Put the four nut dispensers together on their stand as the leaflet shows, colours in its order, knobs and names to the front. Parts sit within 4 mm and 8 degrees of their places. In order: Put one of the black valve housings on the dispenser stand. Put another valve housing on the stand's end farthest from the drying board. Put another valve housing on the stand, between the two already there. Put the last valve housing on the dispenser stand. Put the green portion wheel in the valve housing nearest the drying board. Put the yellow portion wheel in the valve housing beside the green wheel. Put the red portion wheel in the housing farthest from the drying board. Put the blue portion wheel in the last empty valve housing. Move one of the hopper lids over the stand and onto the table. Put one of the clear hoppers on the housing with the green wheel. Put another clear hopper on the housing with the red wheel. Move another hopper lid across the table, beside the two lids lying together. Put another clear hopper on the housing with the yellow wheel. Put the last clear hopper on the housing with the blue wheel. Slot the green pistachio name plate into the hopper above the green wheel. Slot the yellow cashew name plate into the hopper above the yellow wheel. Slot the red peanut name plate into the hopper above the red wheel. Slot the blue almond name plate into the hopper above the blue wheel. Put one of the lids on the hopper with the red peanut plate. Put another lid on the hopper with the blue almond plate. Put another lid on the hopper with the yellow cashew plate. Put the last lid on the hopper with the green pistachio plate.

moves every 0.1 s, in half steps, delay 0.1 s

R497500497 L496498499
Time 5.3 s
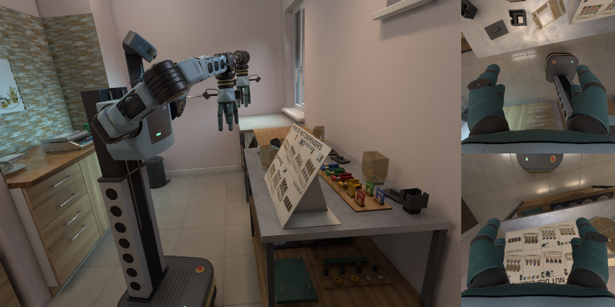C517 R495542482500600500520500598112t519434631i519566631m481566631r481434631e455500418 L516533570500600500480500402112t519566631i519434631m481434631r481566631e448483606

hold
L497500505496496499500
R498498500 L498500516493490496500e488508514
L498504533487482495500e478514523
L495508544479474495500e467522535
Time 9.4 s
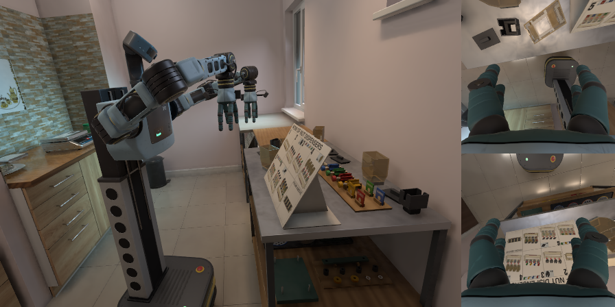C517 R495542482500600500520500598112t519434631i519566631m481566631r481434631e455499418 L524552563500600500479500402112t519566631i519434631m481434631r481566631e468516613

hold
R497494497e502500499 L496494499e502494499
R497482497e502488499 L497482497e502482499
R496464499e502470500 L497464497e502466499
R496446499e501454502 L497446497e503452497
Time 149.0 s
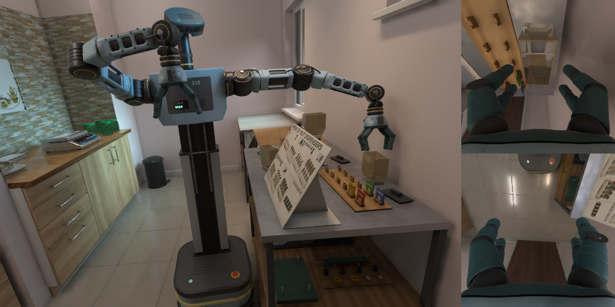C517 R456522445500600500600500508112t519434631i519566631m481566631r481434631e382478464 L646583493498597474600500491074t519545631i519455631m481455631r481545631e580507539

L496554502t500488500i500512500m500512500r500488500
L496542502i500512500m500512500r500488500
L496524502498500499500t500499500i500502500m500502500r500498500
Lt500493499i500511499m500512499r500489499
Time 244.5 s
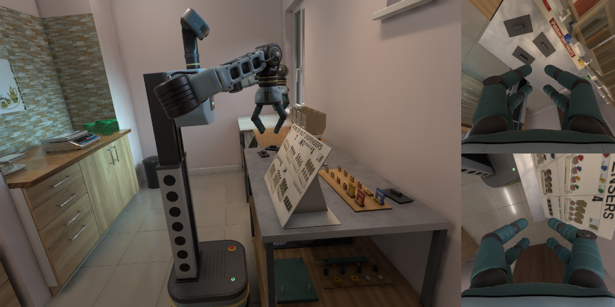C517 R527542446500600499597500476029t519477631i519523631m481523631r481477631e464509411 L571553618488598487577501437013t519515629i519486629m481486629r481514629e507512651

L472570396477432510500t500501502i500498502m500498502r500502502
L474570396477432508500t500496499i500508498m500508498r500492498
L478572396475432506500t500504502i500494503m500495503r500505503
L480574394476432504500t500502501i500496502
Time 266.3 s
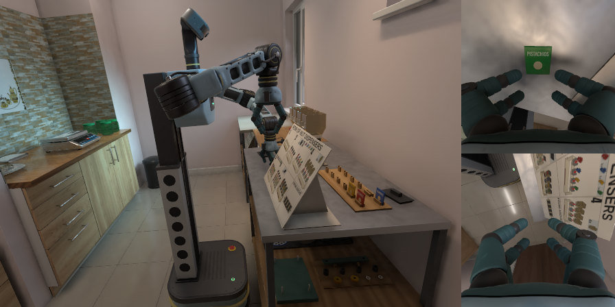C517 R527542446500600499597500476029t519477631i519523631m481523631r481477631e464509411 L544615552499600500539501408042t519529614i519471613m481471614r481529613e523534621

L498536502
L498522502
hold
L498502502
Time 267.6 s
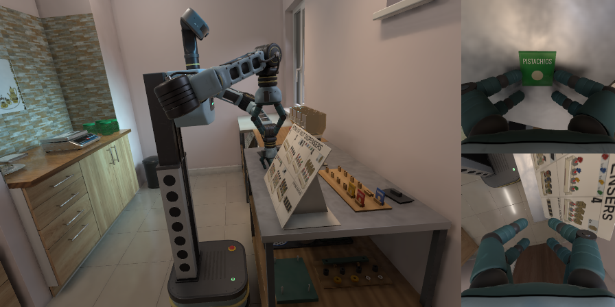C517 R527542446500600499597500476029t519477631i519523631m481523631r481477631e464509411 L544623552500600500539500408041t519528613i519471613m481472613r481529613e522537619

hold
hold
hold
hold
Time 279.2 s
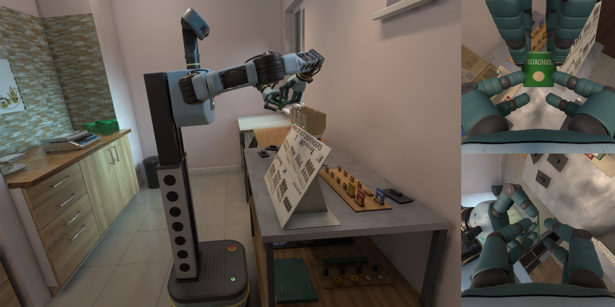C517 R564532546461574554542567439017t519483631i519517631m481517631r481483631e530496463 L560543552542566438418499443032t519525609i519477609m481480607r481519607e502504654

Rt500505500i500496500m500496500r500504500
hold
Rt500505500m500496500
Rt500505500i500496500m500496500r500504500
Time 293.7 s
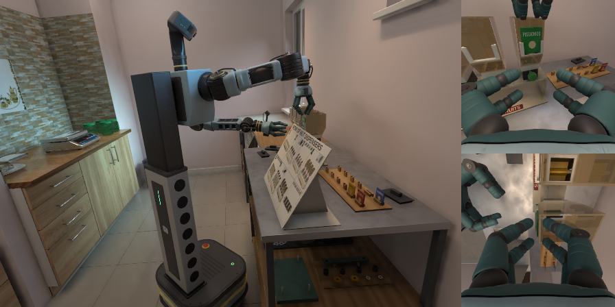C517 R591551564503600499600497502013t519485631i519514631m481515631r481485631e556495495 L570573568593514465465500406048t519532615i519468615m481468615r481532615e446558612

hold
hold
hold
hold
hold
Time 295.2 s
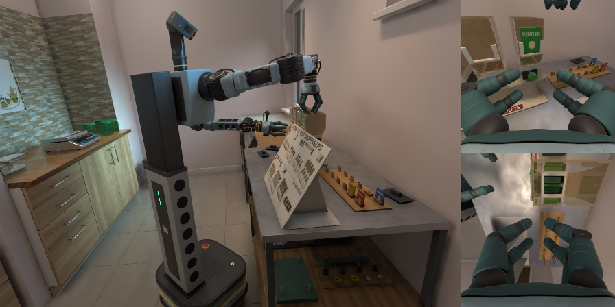C517 R594547544501600500600499503017t519483631i519517631m481517631r481483631e553498479 L570573568593514465465500407048t519532615i519468615m481468615r481532615e446558612

R515566377
R515570381498500504500
R515574381
R518576382500502504500
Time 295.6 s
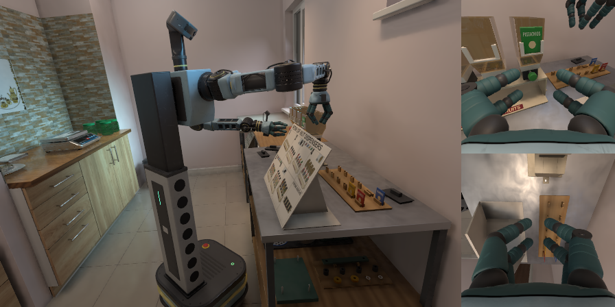C517 R597558524499600500600501503018t519483631i519517631m481517631r481483631e547504466 L570573568593514465465500406048t519532615i519468615m481468615r481532615e446558613

R518578382
R516578383500500504500
R516578383
R516578383498500502500
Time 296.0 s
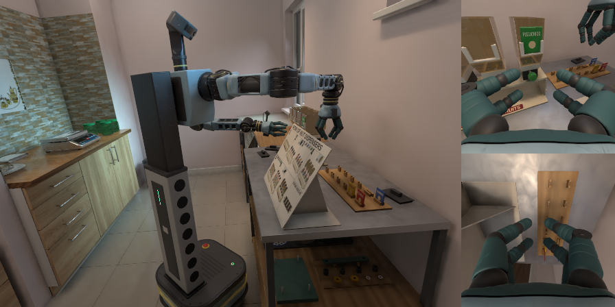C517 R601571505497600501600503502018t519483631i519517631m481517631r481483631e541508459 L569573568593514465465500406048t519532615i519468615m481468615r481532615e446558613

R516578383
R516578383498500502500
R518576384
R516572391
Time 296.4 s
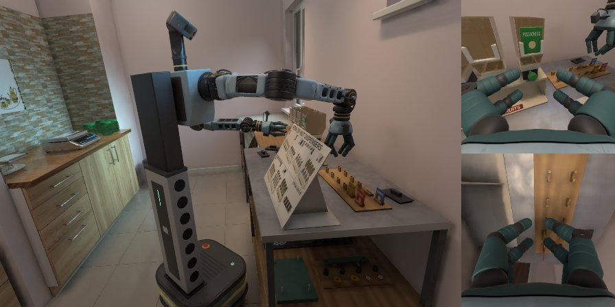C517 R604584485494600500600506502018t519483631i519517631m481517631r481483631e538510456 L569573568593514465465500406048t519532615i519468615m481468615r481532615e446558613

R515566403
R511550425
R506534447
R502516470
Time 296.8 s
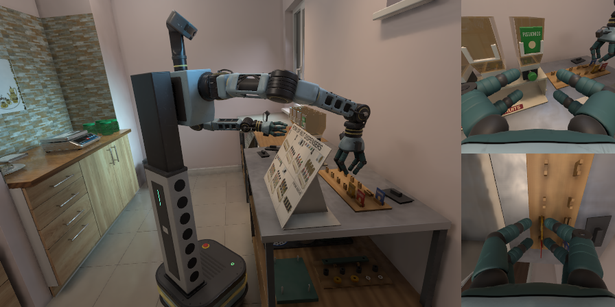C517 R607596469494600500600506502018t519483631i519517631m481517631r481483631e540511457 L570573568593514465465500406048t519532615i519468615m481468615r481532615e446558613

hold
R498500496
R498498500500500500500
hold
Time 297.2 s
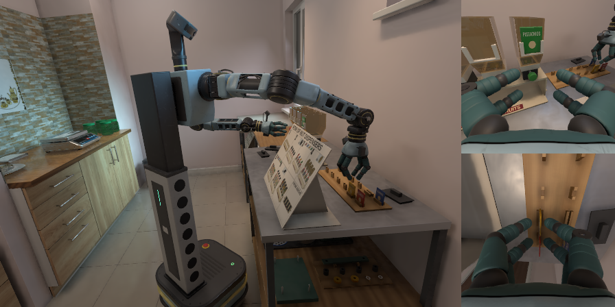C517 R607598465494600500600506502018t519483631i519517631m481517631r481483631e541511458 L569573568593514465465500406048t519532615i519468615m481468615r481532615e446558613

hold
hold
R498506498500502500500
R498516496
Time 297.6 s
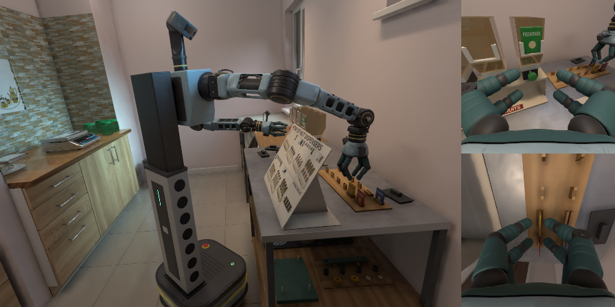C517 R607598465494600500600506502018t519483631i519517631m481517631r481483631e541511459 L570573568593514465465500406048t519532615i519468615m481468615r481532615e446558613

R500530494500504498500
R500538494
R500536494
R498528498
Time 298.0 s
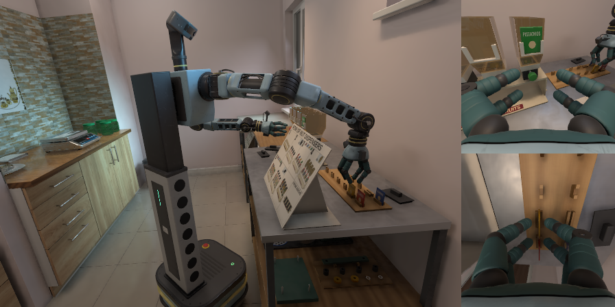C517 R608603464494600500600506501018t519483631i519517631m481517631r481483631e543512461 L570573568593514465465500406048t519532615i519468615m481468615r481532615e446558613

R496516498
hold
R496500500498500500500
Rt500505500i500495500m500495500r500504500
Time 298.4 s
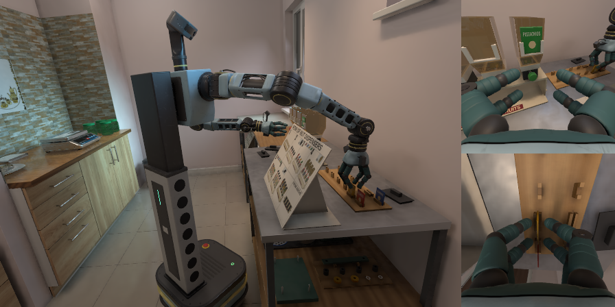C517 R608607464494600500600506500018t519483631i519517631m481517631r481483631e544513463 L570573568593514465465500406048t519532615i519468615m481468615r481532615e446558613

hold
Ri500495500m500495500r500504500
Rt500505500i500495500m500495500r500504500
Rt500505500i500495500m500495500r500504500
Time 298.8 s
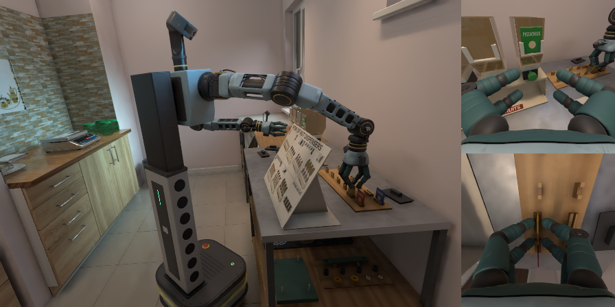C517 R608607464494600499600506500009t519488631i519513631m481513631r481487631e544513463 L570573568593514465465500406048t519532615i519468615m481468615r481532615e446558613

Rt500505500i500495500m500495500r500504500
Rt500505500i500495500m500495500r500504500
Rt500499500i500497500m500495500r500504500
Rt500499500i500500499m500500499r500505500
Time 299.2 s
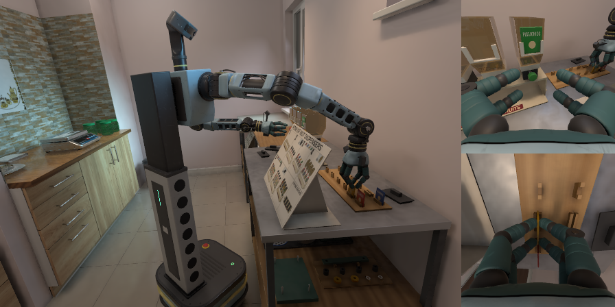C517 R608607464494600499600506500000t519492631i519509631m481508631r481491631e544513463 L569573568593514465465500406048t519532615i519468615m481468615r481532615e446558613

Rt500505498i500494497m500494497r500504498
Rt500510496i500489495m500490495r500509495
Rt500512495i500484492m500484492r500514492
Rt500510496
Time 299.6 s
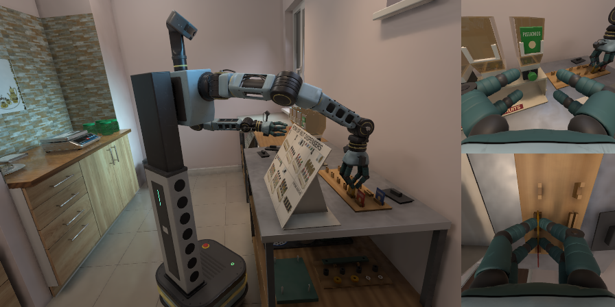C517 R608607464494600499600506500000t519493631i519508631m481508631r481492631e544513463 L570573568593514465465500406048t519532615i519468615m481468615r481532615e446558613

hold
Rr500513494
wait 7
R496496500
hold
hold
R496484500
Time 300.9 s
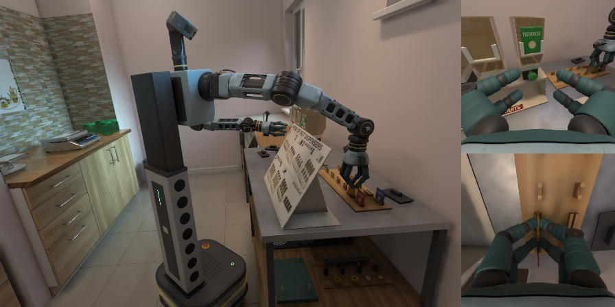C517 R608607464494600499600506500000t519493631i519507631m481507631r481493630e544513463 L570573568593514465465500406048t519532615i519468615m481468615r481532615e446558613

R494470504
R489446515
R482430531
R472418560
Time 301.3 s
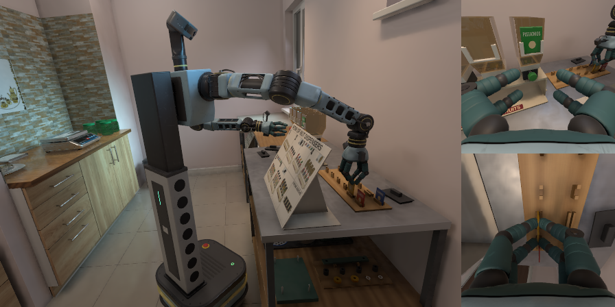C517 R607601465494600499600506500000t519494631i519507631m481507631r481493630e543512461 L570573568593514465465500406048t519532615i519468615m481468615r481532615e446558613

R464416587500500498500
R460418605
R460420613502500496500
R458422615
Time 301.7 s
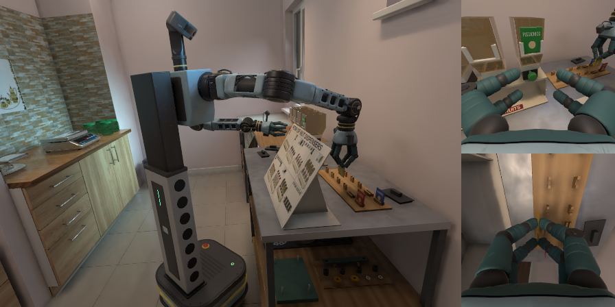C517 R602588478496600499600504500000t519494631i519507631m481507631r481493630e536510454 L569573568593514465465500406048t519532615i519468615m481468615r481532615e446558613

R458422617502500498500
R458422617500500498500
R458422617
R458422617500500498500
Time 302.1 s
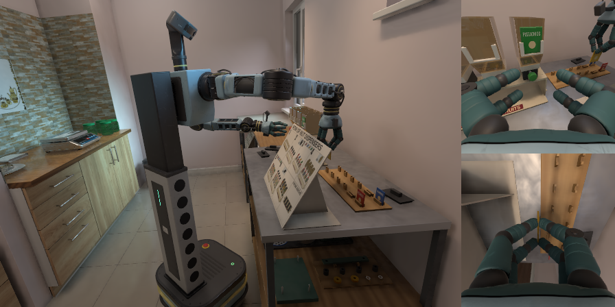C517 R596576497498600499600502500000t519494631i519507631m481507631r481493630e535509453 L570573568593514465465500406048t519532615i519468615m481468615r481532615e446558613

R459424619502500498500
R461426619
R461428621502502498500t500510495i500484492r500512494
R463430623500500498500
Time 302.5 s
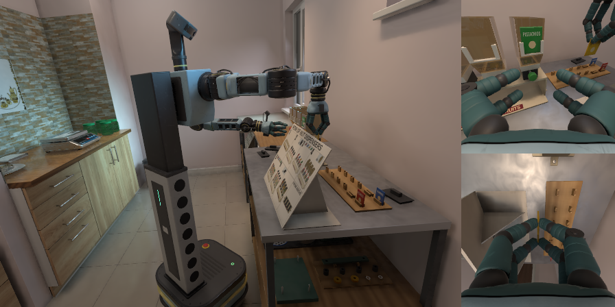C517 R590564517500600499600500500000t519494631i519507631m481507631r481493630e540508457 L570573568593514465465500406048t519532615i519468615m481468615r481532615e446558612

R465434625500500496500e549474571 Le502498498
R469438627
R473442628502500496500
R478450632
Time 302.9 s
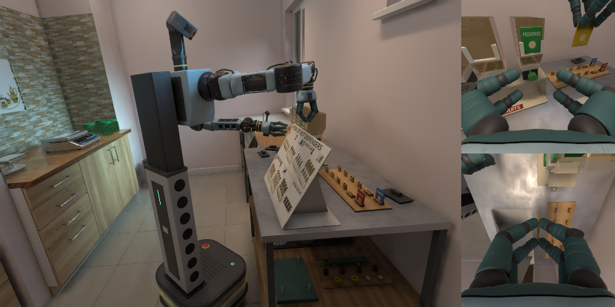C517 R585553537502600499600498500000t519494631i519507631m481507631r481493630e548504468 L570573568593514465465500406048t519532615i519468615m481468615r481532615e446558612

R482458636502500496500
R488470639
R494478643502500496500
R500490642502500496500e516478633
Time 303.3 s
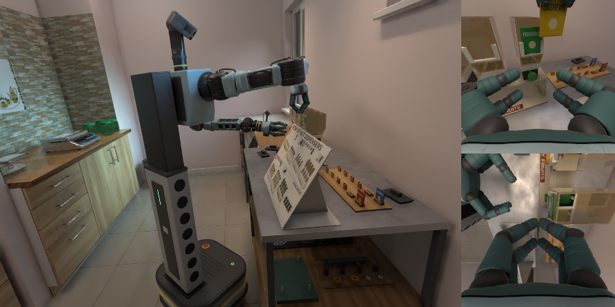C517 R583547560503600499600497500000t519494631i519507631m481507631r481493630e555499486 L570573568593514465465500406048t519532615i519468615m481468615r481532615e446558612

R504498638
R507506622
R507510600
R513512567
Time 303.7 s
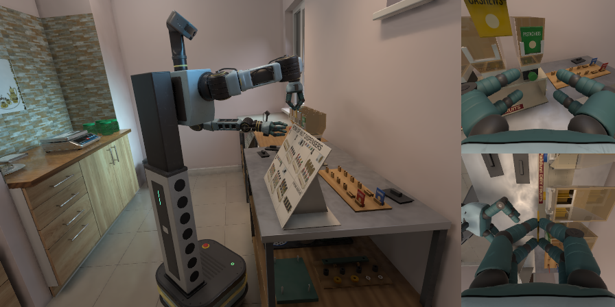C517 R584546582504600499600496500000t519494631i519507631m481507631r481493630e557496508 L570573568593514465465500406048t519532615i519468615m481468615r481532615e446558612

R521510537
R525508512
R524508502
R516504499
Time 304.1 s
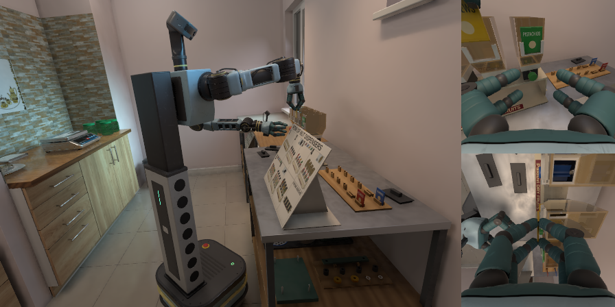C517 R588548588504600499600496500000t519494631i519507631m481507631r481493630e556497518 L570573568593514465465500406048t519532615i519468615m481468615r481532615e446558612

hold
R500498500500500498500
hold
hold
Rm500486493r500511495
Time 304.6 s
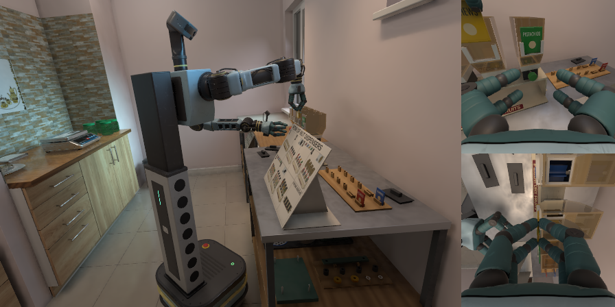C517 R590549588505600499600495500000t519494631i519507631m481507631r481493630e556498518 L569573568593514465465500406048t519532615i519468615m481468615r481532615e446558612

R498500500
R500502500
R502502498500500502500
R502502498
R502502498
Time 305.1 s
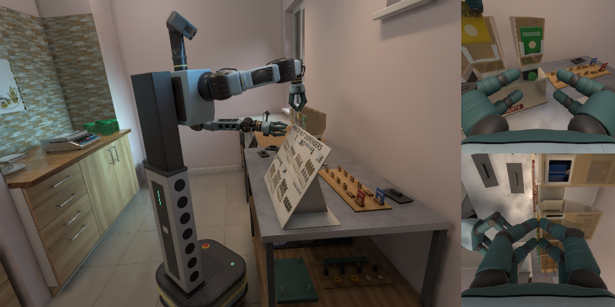C517 R590549588504600499600496500000t519494631i519507631m481507631r481493630e555498519 L570573568593514465465500406048t519532615i519468615m481468615r481532615e446558612

R500504498500500502500
R498504498
R498504500500500502500
R498506500500500502500
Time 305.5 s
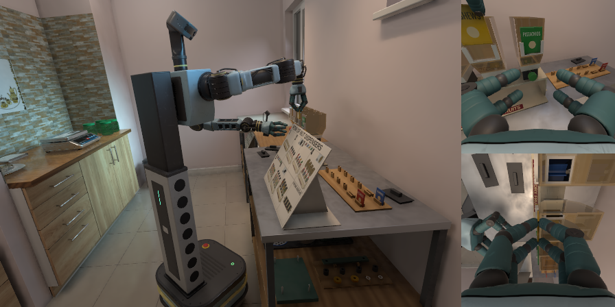C517 R591550588503600500600497500000t519494631i519507631m481507631r481493630e555499519 L570573568593514465465500406048t519532615i519468615m481468615r481532615e446558612

hold
hold
hold
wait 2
Rt500508496i500488494m500489495r500508496
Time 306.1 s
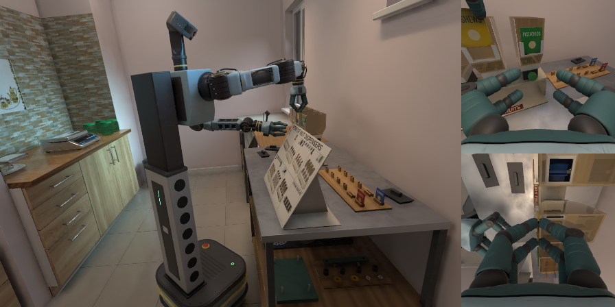C517 R591551588502600500600498500000t519494631i519508631m481507631r481492631e555499519 L570573568593514465465500406048t519532615i519468615m481468615r481532615e446558612

Rt500503499i500496498m500496499r500503499
Rt500499500i500501500m500501500r500499500
Rt500497500i500503500m500503500r500497500
Rt500495500i500505500m500505500r500495500
Rt500493500i500506500m500507500r500493500
Ri500504500m500505500r500496500
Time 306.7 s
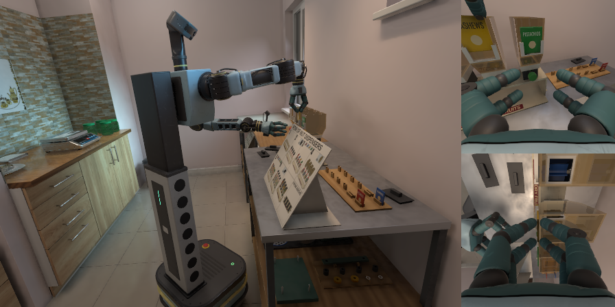C517 R591551588502600500600498500006t519490631i519511631m481510631r481489631e555499519 L570573568593514465465500406048t519532615i519468615m481468615r481532615e446558612

Rt500497500
hold
hold
R496486498t500498500i500503500m500503500r500497500
R498474494
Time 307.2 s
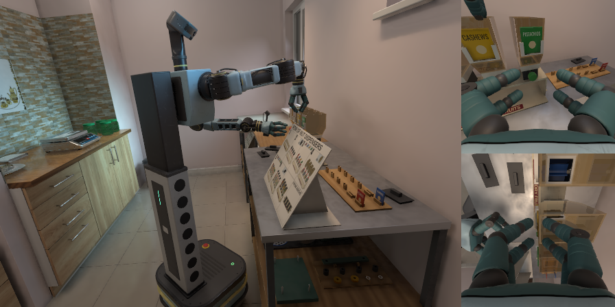C517 R591551588502600500600498500013t519485631i519514631m481514631r481486631e555499519 L570573568593514465465500406048t519532615i519468615m481468615r481532615e446558612

R504464466500500502500t500498500
R509466429i500501500r500499500
R514472393e511490407
R517480370500500502500
